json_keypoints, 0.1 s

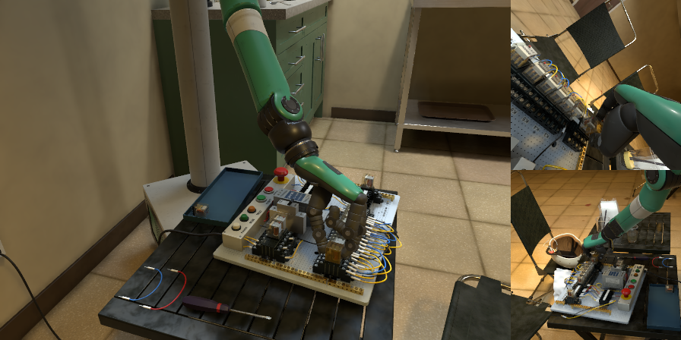R 707 -27 82, 33 -30 -90, 81 58 10, 9, tips 19 39 152, 24 79 155, 9 56 78. Camera 1149 -392 530, -80 38 -45, 44 90 -3
{"arm": {"points": [668.0, 8.9, 189.6, 695.8, -35.0, 80.5, 718.9, -18.6, 83.5], "thumb": [19.1, 38.8, 151.6], "index": [23.9, 79.4, 154.5], "middle": [8.9, 56.1, 78.2]}}

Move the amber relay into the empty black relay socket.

{"arm": {"points": [670.0, 9.3, 193.1, 701.9, -31.9, 84.5, 718.0, -20.3, 86.7], "thumb": [27.2, 82.4, 131.3], "index": [32.3, 32.6, 130.6], "middle": [8.9, 55.5, 78.9]}}
